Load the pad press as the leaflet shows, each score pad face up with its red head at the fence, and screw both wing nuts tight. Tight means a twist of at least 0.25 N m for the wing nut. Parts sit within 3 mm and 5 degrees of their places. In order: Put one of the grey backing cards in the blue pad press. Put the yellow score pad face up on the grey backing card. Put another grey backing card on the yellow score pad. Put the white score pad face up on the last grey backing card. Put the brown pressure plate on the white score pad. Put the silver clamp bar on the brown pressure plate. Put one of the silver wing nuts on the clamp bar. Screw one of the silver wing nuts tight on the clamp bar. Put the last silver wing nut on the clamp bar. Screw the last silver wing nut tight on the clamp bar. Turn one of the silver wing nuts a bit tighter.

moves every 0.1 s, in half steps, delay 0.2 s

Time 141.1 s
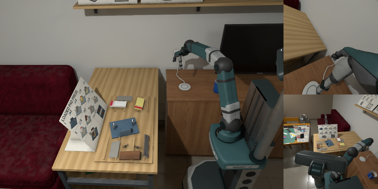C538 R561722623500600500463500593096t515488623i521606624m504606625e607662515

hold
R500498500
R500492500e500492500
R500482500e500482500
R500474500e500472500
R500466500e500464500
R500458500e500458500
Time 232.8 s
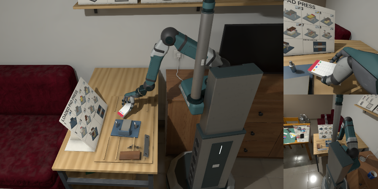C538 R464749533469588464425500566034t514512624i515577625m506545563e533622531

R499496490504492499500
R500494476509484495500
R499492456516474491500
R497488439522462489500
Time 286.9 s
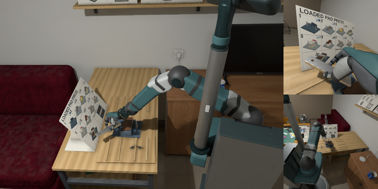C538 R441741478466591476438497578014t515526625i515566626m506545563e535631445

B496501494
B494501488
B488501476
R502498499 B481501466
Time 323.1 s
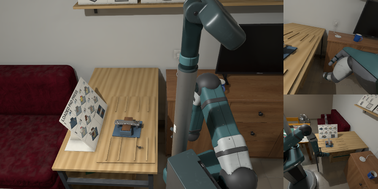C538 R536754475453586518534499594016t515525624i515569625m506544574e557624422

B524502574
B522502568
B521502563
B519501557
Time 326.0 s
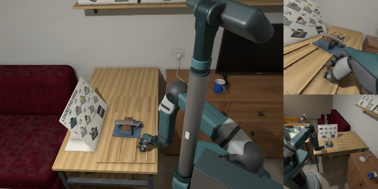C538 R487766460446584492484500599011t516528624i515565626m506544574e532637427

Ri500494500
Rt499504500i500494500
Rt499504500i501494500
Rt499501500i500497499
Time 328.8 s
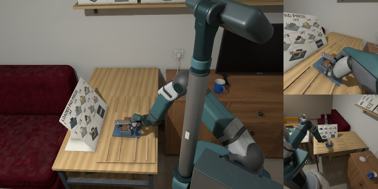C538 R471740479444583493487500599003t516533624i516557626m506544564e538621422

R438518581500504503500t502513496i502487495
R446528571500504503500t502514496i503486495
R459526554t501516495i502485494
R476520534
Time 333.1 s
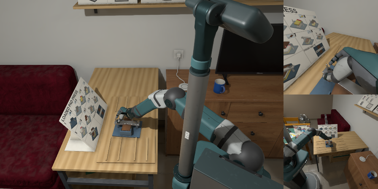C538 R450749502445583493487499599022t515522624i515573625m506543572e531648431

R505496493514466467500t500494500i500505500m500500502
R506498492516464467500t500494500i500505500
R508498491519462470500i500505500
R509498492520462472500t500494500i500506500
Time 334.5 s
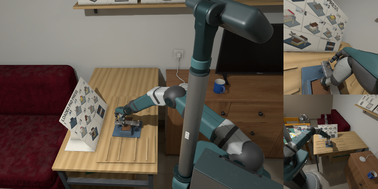C538 R455748500486599501440491579039t515509624i515584626m506543574e531644430

R496474490500498500500
R489484472500496500500
R484500458499494498500
R488512468
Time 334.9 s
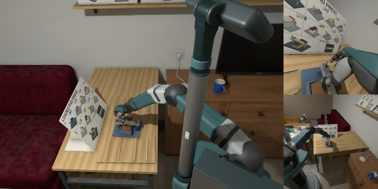C538 R454744498486599501439491579039t515509624i515584626m506543575e531641429

R495522488500498500500
R499524498
R500518500
R500510497
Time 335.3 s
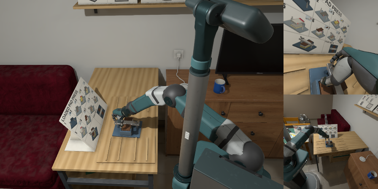C538 R452748493486599500437491577039t515509624i515584626m506543575e529641427

hold
hold
hold
R498500510
R497500521500502500500
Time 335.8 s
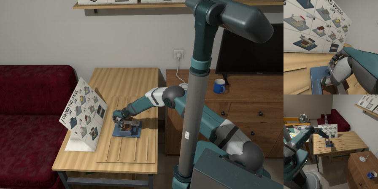C538 R452749493486599500437491577039t515509624i515584626m506543575e529642427

R500500524
R508500522500504500500
R516500518
R522500516500504500500
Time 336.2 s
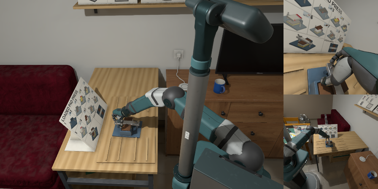C538 R452749496487599500438491578039t515509624i516583626m506543575e529645429

R526500509500504500500i499502499
R528500502500504500500
R529500496i498501499
R529500491500502500500i498499500
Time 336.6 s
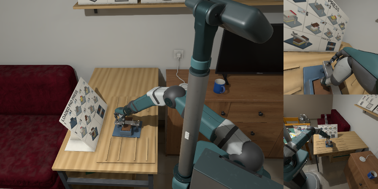C538 R455749499487599500439491579039t515509624i516584625m506543575e531644429

R525500486
R518500481i499496501
R508500479i500494501
R500500479500498500500i501493501
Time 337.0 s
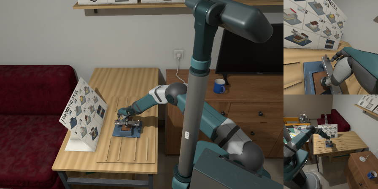C538 R460749497486599501440491580042t515509624i514589625m506543575e532640429

R492500478500496500500i501492500
R486500481499496498500
R478500484500496500500i502493500
R474500488500496500500
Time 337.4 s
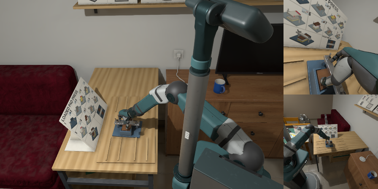C538 R461749493486599501440491579041t515509624i514587625m506543575e532638428

R472500495500496500500
R470500502500496500500i502500500
R473500508i501503500
R476500513i501505500
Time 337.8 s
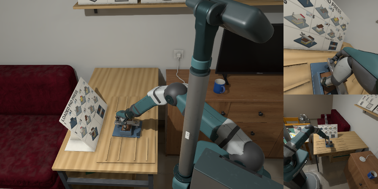C538 R457749491486599500438491578037t515509624i515579625m506543575e530639427

R483500517i501507500
R489500520500500500500i500508500
R498500523500502500500
R507500520500504500500i499507500
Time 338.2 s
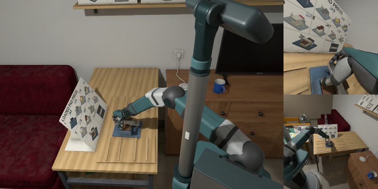C538 R452749494486599500437491577037t515509624i516579625m506543575e529643427

R516498518
R523498514500504500500
R526500509500504500500i499502500
R528500502501504502500i498501500
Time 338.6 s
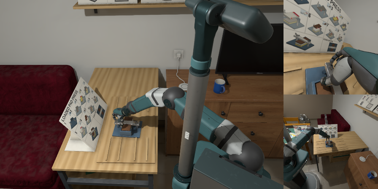C538 R453749498487599500438492578041t515509624i516586625m506543575e530645429

R529500496i498499500
R527500492500502500500
R522500486i498496500
R518500481i499495500
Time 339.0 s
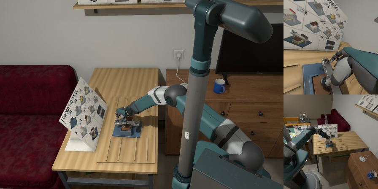C538 R458750498486599501440491580042t515509624i516589625m506543575e531642430

R510500478i500494500
R502500477500498500500i500493501
R493500480499496498500i501492501
R486500481499496498500
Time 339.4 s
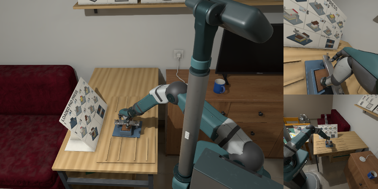C538 R461749495486599501440491580042t515509624i514589625m506543575e532638429

R478500484500496500500i502493500
R474500488500496500500
R472500495500496500500
R470500502
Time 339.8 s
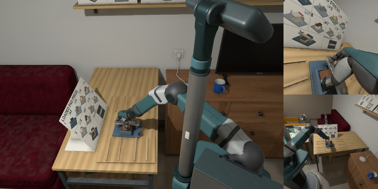C538 R459750492486599500438491578039t515509624i514582626m506543575e531639427

R471500507i502502500
R475500511i502505500
R483500517i501507500
R490500519i500508500
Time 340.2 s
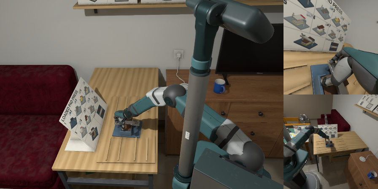C538 R454750492486599500437491577036t515509624i515577625m506543575e529641427

R496500514i500507500
Ri499507500
hold
hold
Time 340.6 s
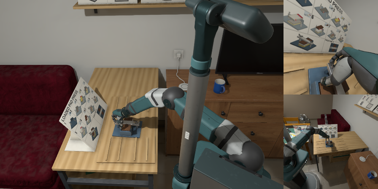C538 R451750495486599500437491577039t515509624i517583626m506543575e529645428

hold
R504498510500502500500
R507500518i499502499
R516500518500504500500i498502499
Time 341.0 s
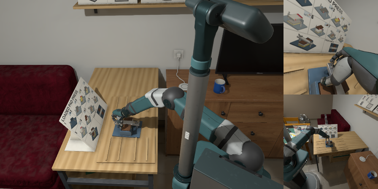C538 R451750495486599500437491577040t515509624i516585626m506543575e529645428

R522500516500504500500
R526500509500504500500i498500500
R528498502500504500500
R529498496i499498500
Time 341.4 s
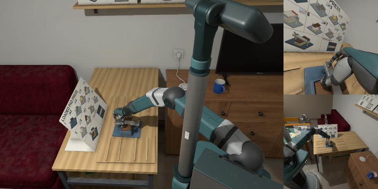C538 R454750499487599500439491579041t515509624i515587625m506543575e530644430

R527500492500502500500i499497500
R524500487i499495500
R518500481
R511500480i500493500
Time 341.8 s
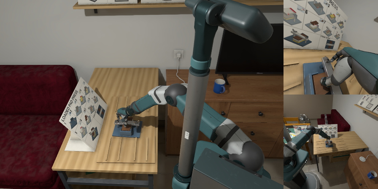C538 R460750498486599501440491580042t515509624i514589625m506543575e532640429

R503500479500498500500
R493500480500496500500i501493501
R486500481i502494501
R478500484500496500500i502494501
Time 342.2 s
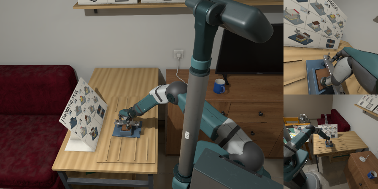C538 R461750494486599501440491580041t515509624i514586625m506543575e532638428

R474500488500496500500
R472500495500496500500i502497500
R472500501500496500500i502500500
R473500505i502502500
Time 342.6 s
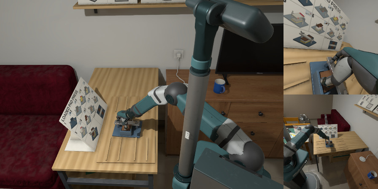C538 R458750491486599500438491578038t515509624i514580626m506543575e531639427

R475500511i501505500
R482500519500500500500i501506500
R489500520i500507500
R498500523500502500500i500507499
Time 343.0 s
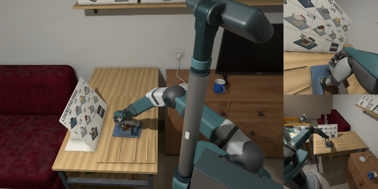C538 R452750493486599500437491577037t515509624i516578626m506543575e529644427

R507500520i499507499
R514500519500504500500
R522500516i498504500
R525500510500504500500
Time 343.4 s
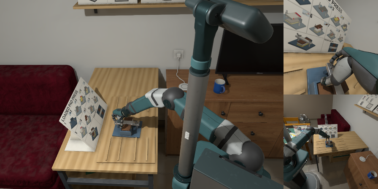C538 R452750497487599500438492578040t515509624i517584625m506543575e529646429

R527498503500504500500
R529500496i498500500
R527500492500502500500i498498500
R524500487
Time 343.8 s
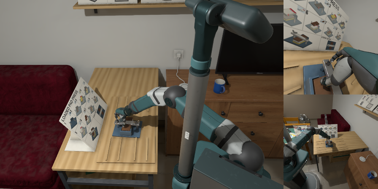C538 R457750499487599501440491579042t515509624i516589625m506543575e531643430

R520500483i499495500
R511500480i499494500
R504500478500498500500i500493501
R494500478i501492501
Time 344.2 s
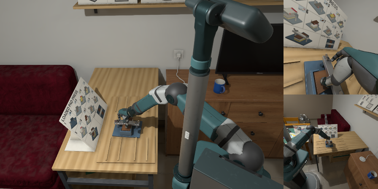C538 R461750496486599501440491580042t515509624i514589625m506543575e532639429

R487500479500496500500i501492501
R480500483i502493500
R475500487500496500500i502494500
R472502492500496500500
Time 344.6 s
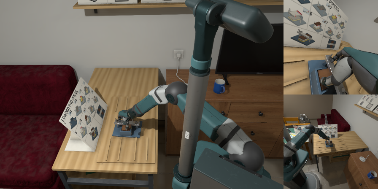C538 R460750492486599501439491579040t515509624i513584626m506543575e531638428

R470500499500496500500
R471500507i502502500
R475500511i502504500
R482500516i501506500
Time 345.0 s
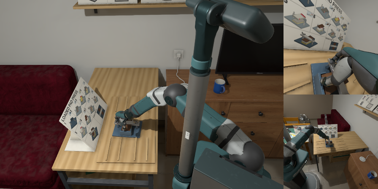C538 R455750491486599500438491578036t515509624i515578625m506543575e530641427

R487500519500500500500i500507500
R493500514i500508500
Ri500508500
Ri499506500
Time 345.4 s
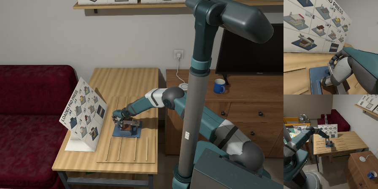C538 R451750495486599500437491577038t515509624i516581625m506543575e529645428

hold
hold
Ri499501500
R503498503506488492500t500503500i499496500
R505498506520466477500
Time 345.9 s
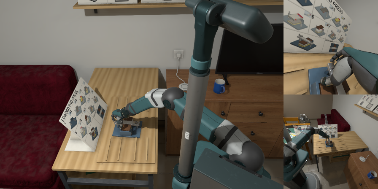C538 R451750495486599500437491577041t515509624i516587626m506543575e529645428

R505498509529452469500t500505501i499496500
R504496510535448470500i499496500
R502498509540448473500t500504500i500496500
R501498507543450476500i500496500
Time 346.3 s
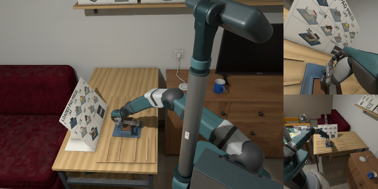C538 R452750497501599515418493557035t515513625i516583626m506543575e528646428

R501498507544454480500t500503500i500495500
R500500506545458485500t500503500i499495500
R500502503546462489500t500504500i499494500
R500502500549466492500t500504500
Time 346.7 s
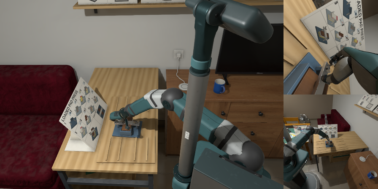C538 R452749500506588547402495521029t515516625i516577626m506543575e528645427

R500502500546472495500t500504500i500494500
R498504501543478497500t500504500
R497504500531484499500t500505500i500495500
R497502500516492497500t500505500
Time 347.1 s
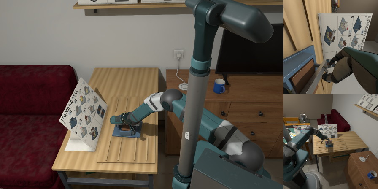C538 R451749501494564577400498494020t515521625i515570626m506543575e526647426

R496498501495500497500t500502499i500496499
R497496503477510498500t500506499i500493498m500500498
R497494505463518500500t501510498i501489497m500500497
R498494507456524501500t501513497i501488497m500500497
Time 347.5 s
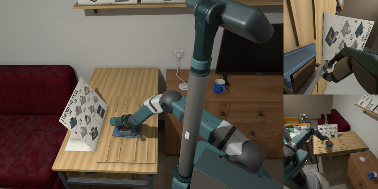C538 R451749501495565576400500494017t515523624i515566625m506543574e526647426

R498494507454530503500t501514496i502487496m500500497
R498494504453534504500t501511497i502489497m500500497
R500496503456536507500t502505499i502492498m500500497
R501496504461538510500t502501500i501495498m500500497
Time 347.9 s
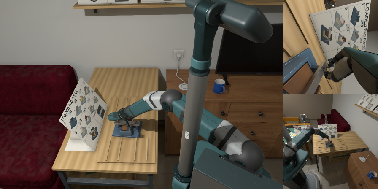C538 R450749502507586550401499515007t514531622i515563625m507544570e527648427

R501496504462540512500t502499500i500497499m500500497
R501496504465544515500t502498501i500499500m500500497
R504496505469544516500t502497501i499500500
R505498503470544518500t502497501i500501500m500501499
